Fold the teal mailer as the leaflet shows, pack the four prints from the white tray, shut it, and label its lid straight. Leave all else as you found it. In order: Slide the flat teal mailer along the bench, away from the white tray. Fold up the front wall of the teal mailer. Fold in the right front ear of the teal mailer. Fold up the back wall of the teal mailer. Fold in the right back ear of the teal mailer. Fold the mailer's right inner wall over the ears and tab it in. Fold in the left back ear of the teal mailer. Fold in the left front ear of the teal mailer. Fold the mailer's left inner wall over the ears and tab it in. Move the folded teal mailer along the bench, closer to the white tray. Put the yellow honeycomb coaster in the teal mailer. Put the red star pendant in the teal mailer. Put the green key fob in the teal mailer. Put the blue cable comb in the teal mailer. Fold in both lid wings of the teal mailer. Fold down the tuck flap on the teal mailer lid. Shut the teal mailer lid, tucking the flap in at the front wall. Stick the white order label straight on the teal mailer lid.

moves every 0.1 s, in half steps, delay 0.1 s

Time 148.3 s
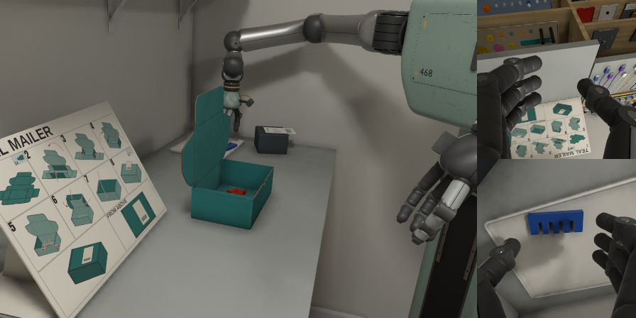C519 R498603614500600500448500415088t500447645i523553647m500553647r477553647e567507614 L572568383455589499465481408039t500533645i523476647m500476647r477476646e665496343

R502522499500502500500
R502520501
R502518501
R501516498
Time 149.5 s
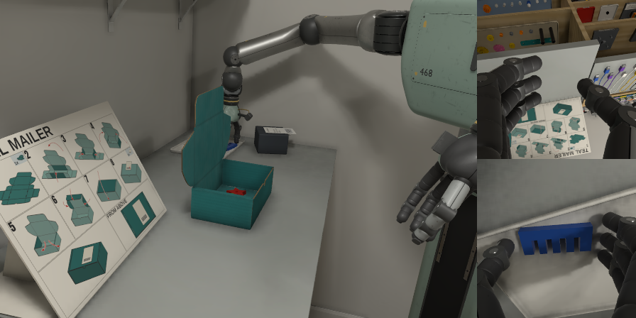C519 R497614613500600500447500415095t500443645i523555646m500556647r477555647e564508612 L572568383455589499465481408039t500533645i523476647m500476647r477476646e665496343

R502506499
hold
hold
hold
hold
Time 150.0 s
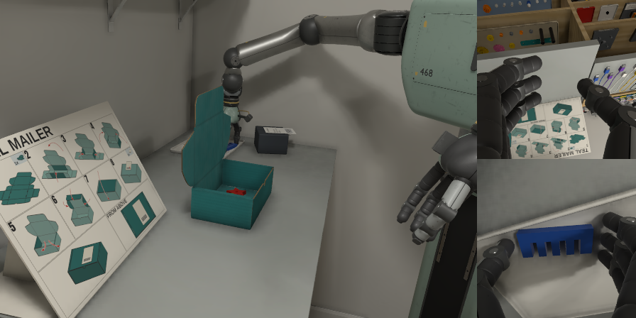C519 R497615613500600500447500415095t500443645i523556646m500556646r477556646e564509612 L572568383455589499465481408039t500533645i523476647m500476647r477476646e665496343

Rt500502500i500499500m500499500r500499500
Rt500506500i500496500m500496500r500496500
Rt500507500i500494500m500495500r500495500
Rt500505500m500494500r500494500
Ri500494500m500494500r500494500
Ri500494500m500494500r500494500
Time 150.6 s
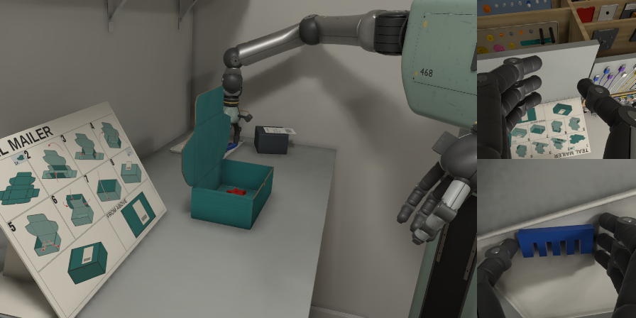C519 R497615613500600500447500415084t500448645i523549646m500549646r477549646e564509612 L572568383455589499465481408039t500533645i523476647m500476647r477476646e665496343

Ri500494500m500494500r500494500
Rt500503500i500494500m500494500r500494500
Rt500504500i500494501m500494501r500494501
Rt500504500i500494501m500494501r500494501
Rt500499500i500494500m500499500r500495500
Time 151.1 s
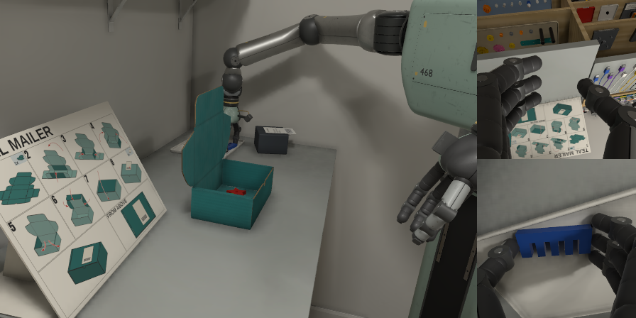C519 R497615613500600500447499415077t500449645i523544647m500545647r477543647e564509612 L572568383455589499465481408039t500533645i523476647m500476647r477476646e665496343

Rt500499500i500495500r500495500
Ri500495500r500495500
Ri500495500r500495500
Ri500495500r500495500
Ri500495500r500495500
Ri500495500r500495500
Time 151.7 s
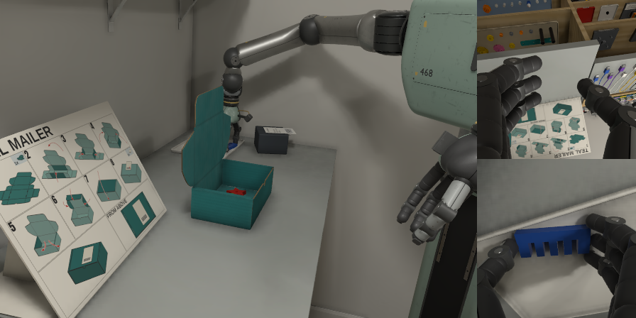C519 R497615613500600500447499415079t500448645i523538647m500544646r477538647e564509612 L572568383455589499465481408039t500533645i523476647m500476647r477476646e665496343

Ri500495500r500495500
Ri500495500r500495500
Ri500495500r500495500
Ri500495500r500495500
Ri500495500r500495500
Ri500495500r500495500
Ri500495500r500495500
Ri500495500r500495500
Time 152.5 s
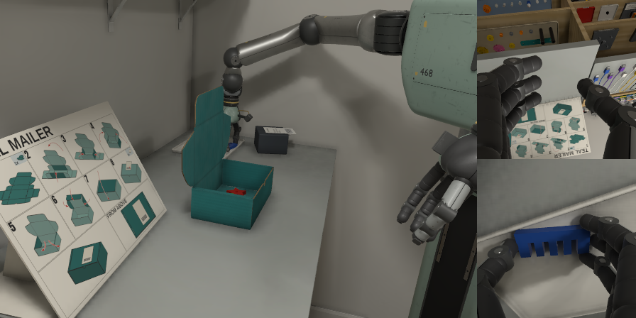C519 R497615613500600500447499415079t500448645i523531647m500544646r477532647e564509612 L572568383455589499465481408039t500533645i523476647m500476647r477476646e665496343

Ri500495500r500495500
Ri500495500r500495500
Ri500495500r500494500
Ri500495500
Ri500495500r500494500
Ri500495500r500494500
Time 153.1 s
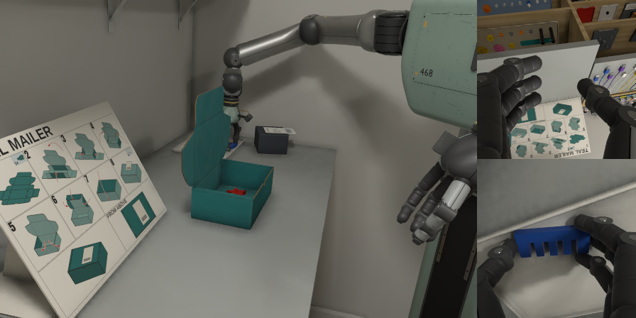C519 R497615613500600500447499415079t500448645i523526647m500544646r477527647e564509612 L572568383455589499465481408039t500533645i523476647m500476647r477476646e665496343

Ri500495500r500494500
Ri500494500r500494500
Ri500494500r500494500
Ri500494500r500494500
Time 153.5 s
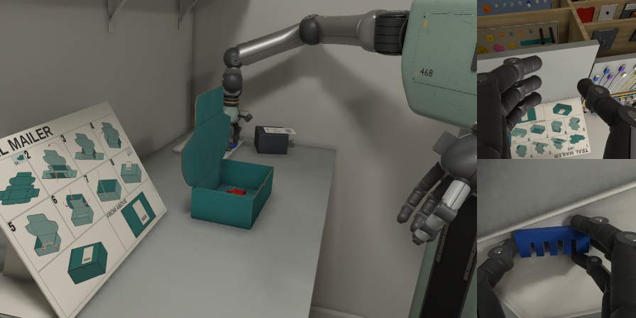C519 R497614613500600500447499415079t500448645i523522647m500544646r477523647e564509612 L572568383455589499465481408039t500533645i523476647m500476647r477476646e665496343

Ri500494499r500494499
Ri500494499r500494499
Ri500494500r500494500
Rr500495500
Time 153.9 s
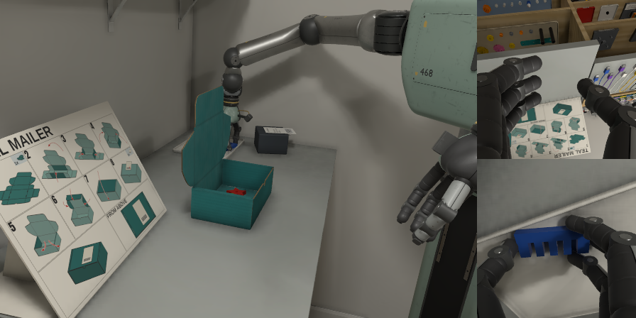C519 R497615613500600500447499415079t500448645i523517646m500544646r477518647e564509612 L572568383455589499465481408039t500533645i523476647m500476647r477476646e665496343

Ri500495500r500495500
Ri500494500r500494500
Ri500494500r500494500
Ri500494500r500494500
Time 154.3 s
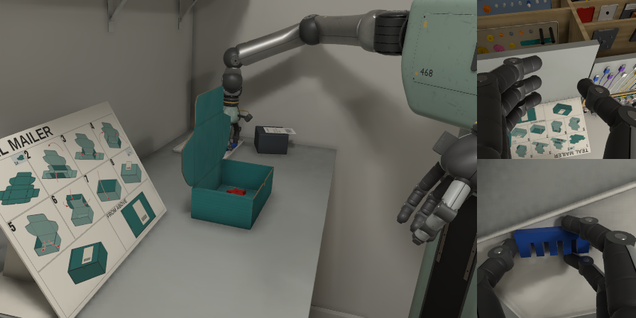C519 R497614613500600500447500415079t500448645i523513647m500544646r477513647e564509612 L572568383455589499465481408039t500533645i523476647m500476647r477476646e665496343

Ri500494499r500494499
Ri500494499r500494499
Rt500505500i500499499m500498500r500498499
Rt500510500i500498499m500496500r500498499
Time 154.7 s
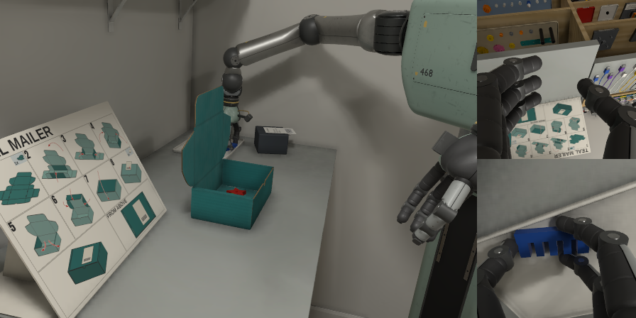C519 R497615613500600500447500415079t500448645i523507646m500544646r477508647e564509612 L572568383455589499465481408039t500533645i523476647m500476647r477476646e665496343

Rt500514500i500497498m500494500r500496498
Rt500514500i500495498m500493500
Ri500495498m500491500r500495498
Ri500497499m500489500r500497499
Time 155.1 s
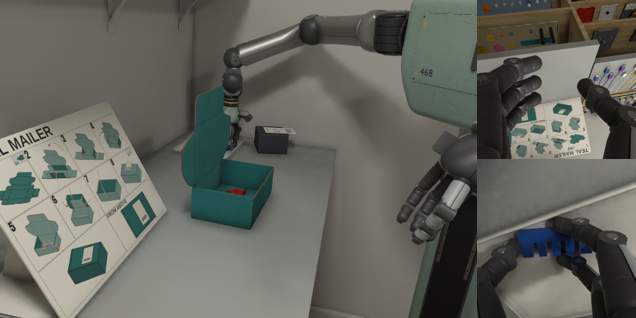C519 R498615613500600500447500415075t500453645i523504645m500546646r477505645e564509612 L572568383455589499465481408039t500533645i523476647m500476647r477476646e665496343

Rm500488500
Rr500499500
Rm500490500
R502480499
R502448499i500500501m500489500
R504428476501500502500t500510499m500485499
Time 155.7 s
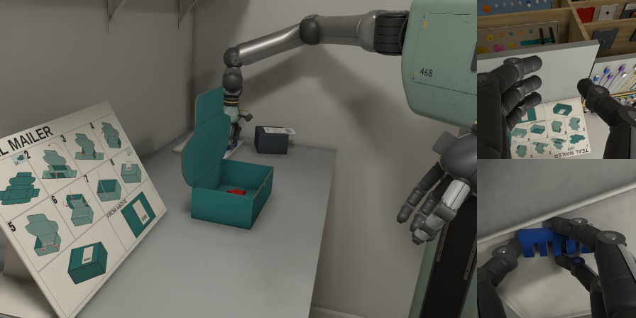C519 R498612613500600500447500415075t500454645i523504645m500547646r477504645e565508613 L572568383455589499465481408039t500533645i523476647m500476647r477476646e665496343

R507426442502500507500
R510446409505500512500
R510470385506500516500
R513486375506500516500
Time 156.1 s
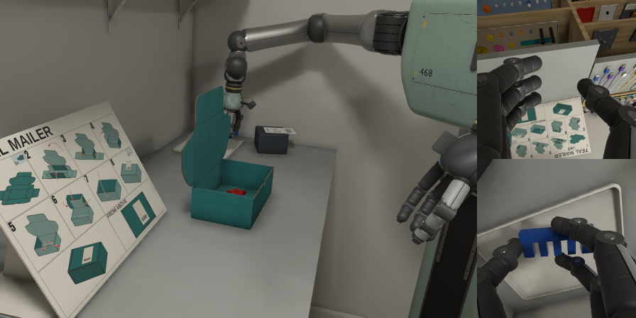C519 R499599599493600503447499415075t500454645i523504646m500547647r477504645e571506616 L572568383455589499465481408039t500533645i523476647m500476647r477476646e665496343

R518488377505498514500
R533484383503498513500
R552482390499498510500
R569480396
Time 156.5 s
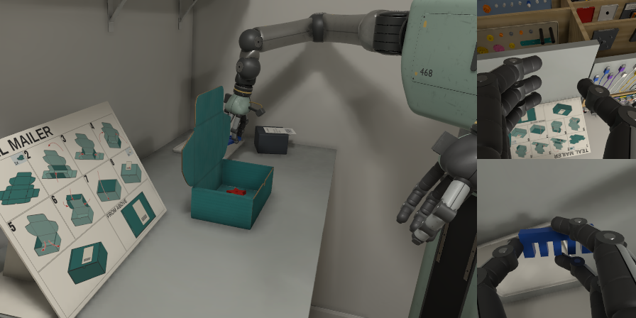C519 R504596572482598506448496414075t500454645i523504646m500547647r477504645e569506615 L572568383455589499465482408039t500533645i523476647m500476647r477476646e665496343

R577480398498498501500
R563482395
R538486388497500497500r500500501
R512490379496500493500e394494424 Le500500500
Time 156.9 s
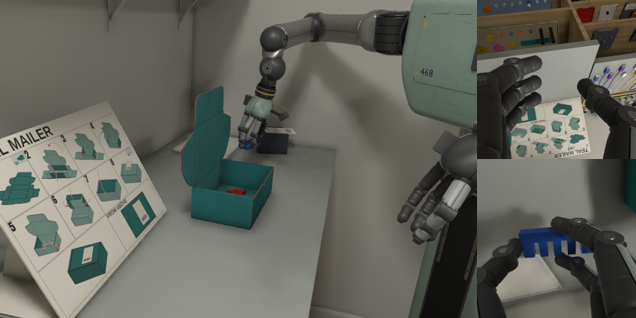C519 R518592549480598505450494414075t500454645i523504646m500547647r477504645e558507608 L572568383455589499465481408039t500533645i523476647m500476647r477476646e665496343

R496492375497498489500e385478403 Le500498500
R487490377499498489500e394456393
R489494377498500491500e407442382
R489492377498500491500e422432372
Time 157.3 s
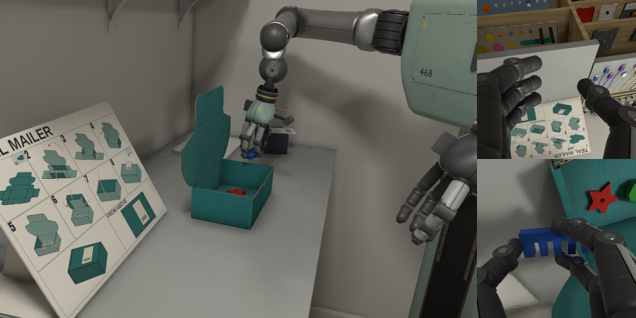C519 R517591522487599503450496414075t500454645i523504646m500547647r477504646e535498585 L572568383455589499465481408039t500533645i523476647m500476647r477476646e665496343

R490492375498500491500e437438371
R488506389498500493500e454470384
R487528410498498493500e466506404
R487552439e475528431
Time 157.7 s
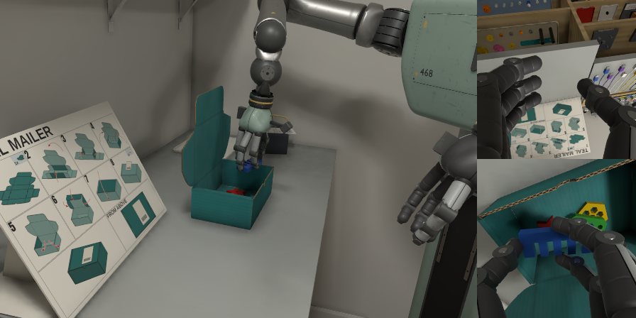C519 R514592496493600503449499414075t500454645i523504646m500547647r477504646e524491559 L572568382455589499465482408039t500533645i523476647m500476647r477476646e665496343

R491570473e485542465
R495578497e491554487
R499572504e494550492
R501560502e496540493
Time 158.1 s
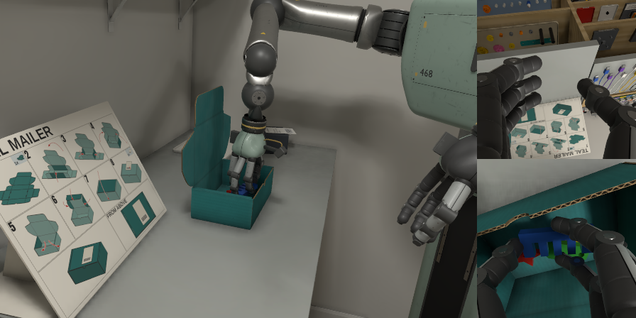C519 R512607490495600502450499413075t500454645i523504646m500547647r477504646e521501553 L572568383455589499465481408039t500533645i523476647m500476647r477476646e665496343

R502540501e496526493
R506532508t500511500i500498499m500490500r500502502e499518496
R505528512
hold
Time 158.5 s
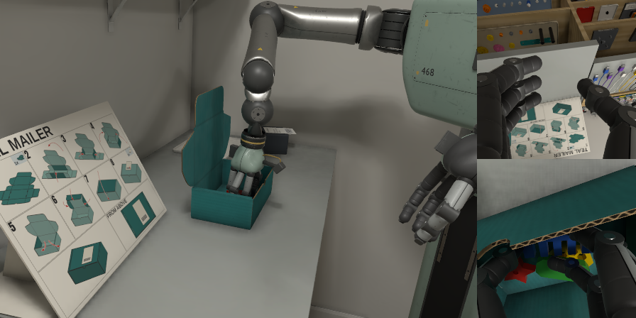C519 R513613489493600502450499413075t500455645i523504645m500547646r477490636e521504551 L573568382455589499465482408039t500533645i523476647m500476647r477476646e665496343

Rt500511499i500498499m500487499
Rt500510499m500486500r500502501
R502498501500500500500
hold
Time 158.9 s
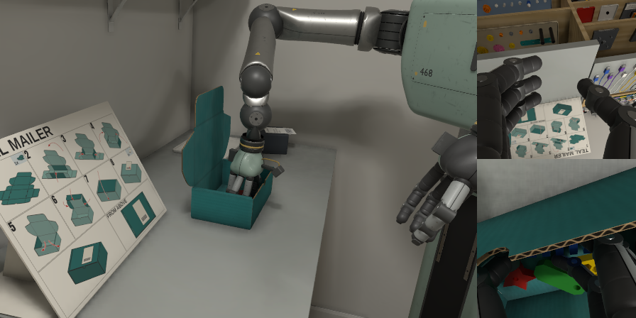C519 R512615490495600502450499413075t500456645i523502644m500549646r477500644e521505551 L572568383455589499465482408039t500533645i523476647m500476647r477476646e665496343

hold
hold
hold
R501498502t500506500m500492500
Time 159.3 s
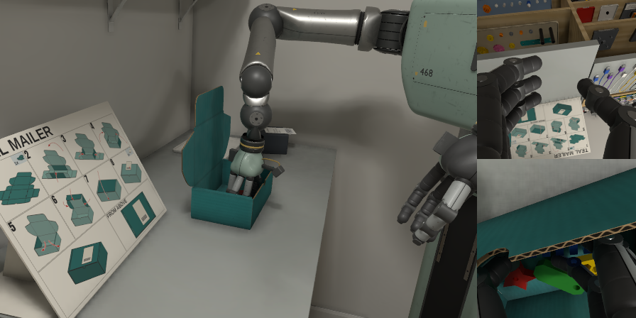C519 R512615490495600502450499413075t500456645i523502644m500549646r477499644e521504552 L572568383455589499465482408039t500533645i523476647m500476647r477476646e665496343

Rt500501500i500499500m500499500
Rt500499500i500501500m500501500r500501500
Rt500499500
Rt500499500i500502500m500501500r500502500
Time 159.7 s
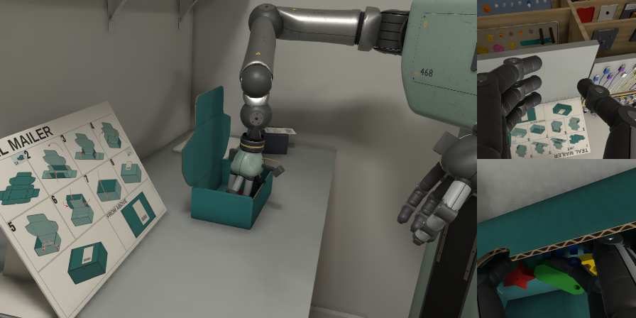C519 R512615490495600502450499413078t500455645i523502645m500551646r477500644e521504552 L572568383455589499465482408039t500533645i523476647m500476647r477476646e665496343

Rt500499500i500502500r500502500
Rt500495500i500506500m500504500r500506500
Rt500493500i500513501m500508500r500516502
Rt500495500i500516501m500508500r500520502
Rt500498500i500520501m500506500r500526502
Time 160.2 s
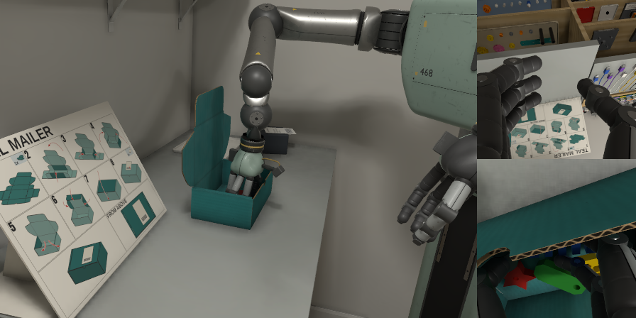C519 R512615490495600502450499413089t500450645i523510645m500557646r477509644e521504552 L572568383455589499465482408039t500533645i523476647m500476647r477476646e665496343

Rt500501500i500524500m500502500r500525501
Rt500502500i500528499r500527499
Rt500503500i500528498m500498500r500525498
Rt500503500i500525498m500497501r500522498
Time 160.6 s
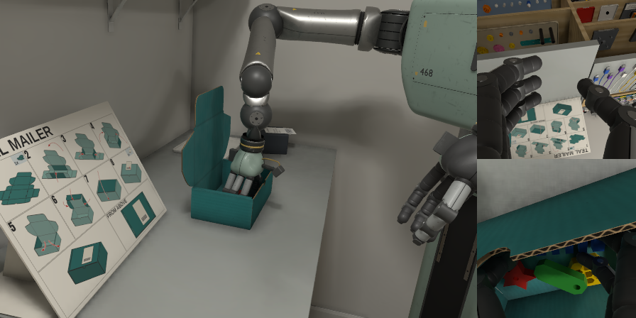C519 R512615490495600502450499413094t500450645i523537645m500562646r477538645e521504552 L572568383455589499465482408039t500533645i523476647m500476647r477476646e665496343

R501482502498500499500t500503500i500518498m500496501r500517498
R503448503t500503500i500510499m500496501r500509499
R505418503t500503500i500493502m500497500r500494502
R507400504500498500500t500503500i500485503m500497500r500486503
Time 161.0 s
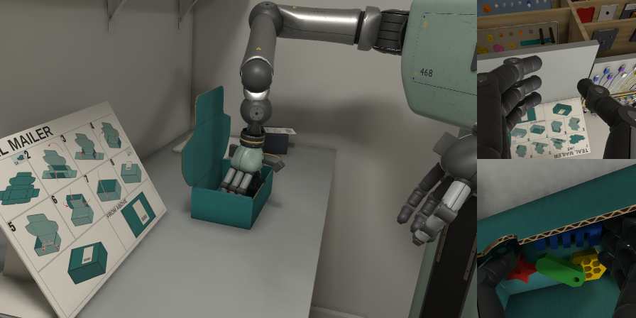C519 R512607490495600501450498413087t500454645i523557643m500558647r477556643e522499555 L572568383455589499465482408039t500533645i523476647m500476647r477476646e665496343

R508406502503486503500t500503500i500484503r500485503e507444504
R505422495508462508500t500503500m500498499e505436481
R504442486511442513500t500503500m500497500e505432464
R500460485513436514500m500497500e504450462
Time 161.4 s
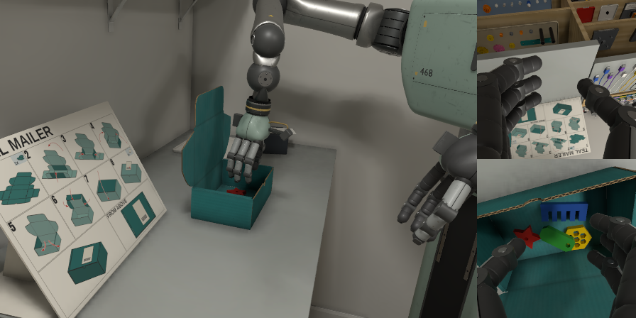C519 R513589489490599503468500405081t500457645i523541646m500555647r477541647e523486553 L572568383455589499465481408039t500533645i523476647m500476647r477476646e665496343

R498470485513436514500m500497500e502468468
R499478487513438514500m500497500e503474474
R497478489512436516500m500497500e504476478
R497478487510436515500m500497500e506478487
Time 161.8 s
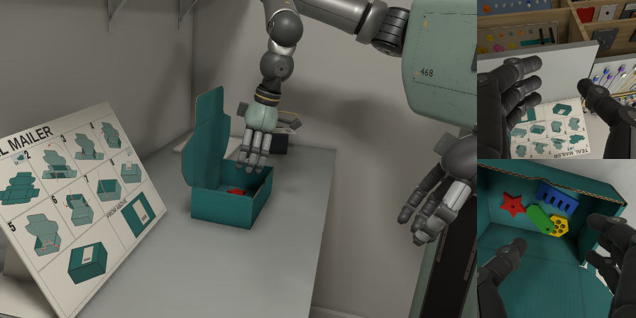C519 R513583486477597504516508402076t500458645i523540647m500552647r477540647e524479548 L572568382455589499465482408039t500533645i523476647m500476647r477476646e665496343

R497478487510438515500m500497500
R499478487512436516500m500497500
R497478487513436514500m500497500
R497478487511436513500m500496500
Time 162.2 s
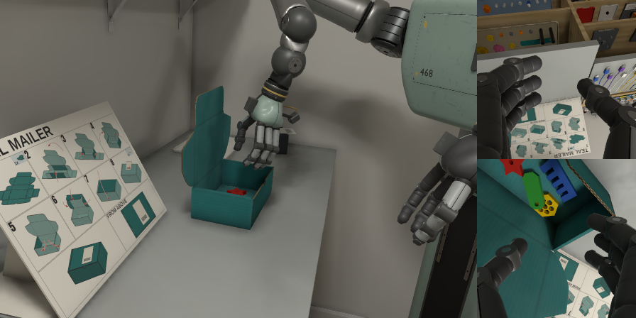C519 R512578482465594498559521422073t500458645i523540647m500549647r477540647e525475547 L572568383455589499465482408039t500533645i523476647m500476647r477476646e665496343

R497478489510436515500
R497478489512436516500m500496500
R497478489512436516500m500497500
R497478489511438513500m500497500
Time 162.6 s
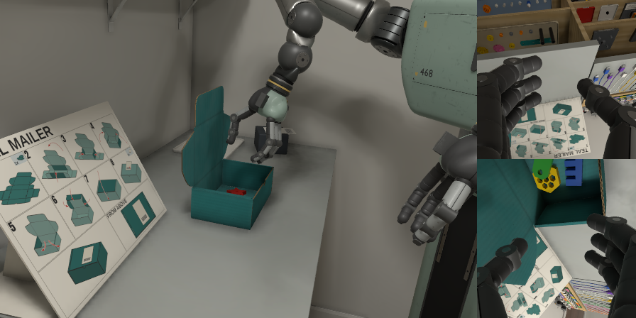C519 R510573479458590488585534461069t500458645i523540647m500545646r477540647e527474552 L572568383455589499465482408039t500533645i523476647m500476647r477476646e665496343

R497478489511436513500m500497500
R497478489512436516500m500497500
R495478488512436516500m500497500
R495478488510436515500e513504543
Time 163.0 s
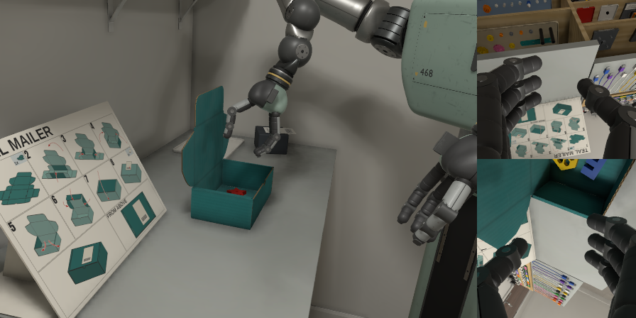C519 R509568476458587475589546508066t500458645i523540647m500542646r477540647e529475561 L572568383455589499465482408039t500533645i523476647m500476647r477476646e665496343

R496480491509448513500
R499490496505472505500
hold
R502498501
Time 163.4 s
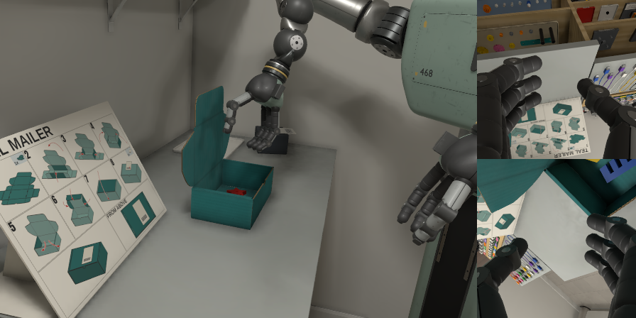C519 R508566473461586467579550536064t500458645i523540647m500540647r477540647e530475566 L572568383455589499465482408039t500533645i523476647m500476647r477476646e665496343

hold
B500501498
B500505490
B501510477
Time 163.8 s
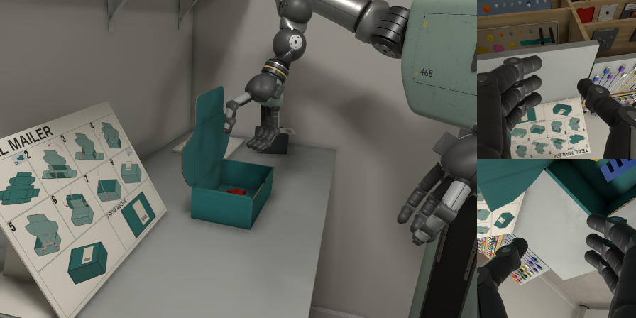C519 R508565474461586467579550535064t500458645i523540647m500540647r477540647e532475567 L572568383455589499465482408039t500533645i523476647m500476647r477476646e664496342

B501516464
B502521455
B502526445
B503529437
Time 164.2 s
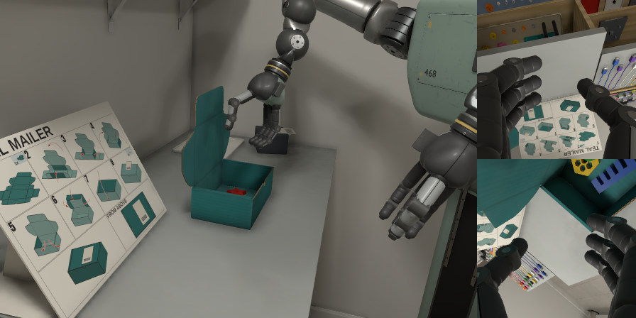C519 R510565483457586472583550525064t500458645i523540647m500540647r477540647e546475573 L562568385455589504454481413039t500533645i523476647m500476647r477476646e646496332

B504531431
B504533426
B504533426
B504534425
